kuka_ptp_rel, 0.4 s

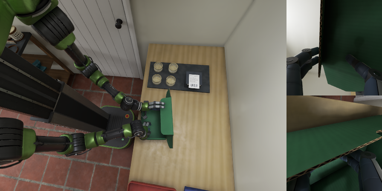R joints -24 -2 87 -17 -77 -65, 460 -30 827, 18 47 -87, -16 88 44, 17, tips 0 -18 145, 12 17 146, -12 17 147. L joints -32 -14 94 -53 -39 66, 548 86 1000, 98 6 18, 18 1 -98, 56, tips 0 34 145, 12 -39 147, -12 -39 147. Torso joints 752. Base. Camera 532 -165 1881, -13 33 -93, 99 15 -9

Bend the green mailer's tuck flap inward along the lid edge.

R: GRIP(31.7)
R: SET_thumb({thumb_x 0.0, thumb_y 21.9, thumb_z -2.0})
R: SET_middle({middle_x 0.0, middle_y -2.5, middle_z -1.2})
L: PTP_REL {A1 -0.82, A2 -1.07, A3 2.83, A4 1.16, A5 -1.71, A6 -1.37}
L: GRIP(69.2)
L: SET_thumb({thumb_x 0.0, thumb_y 7.3, thumb_z 0.0})
L: SET_index({index_x 0.0, index_y -8.2, index_z 0.1})
L: SET_middle({middle_x 0.0, middle_y -8.2, middle_z 0.1})
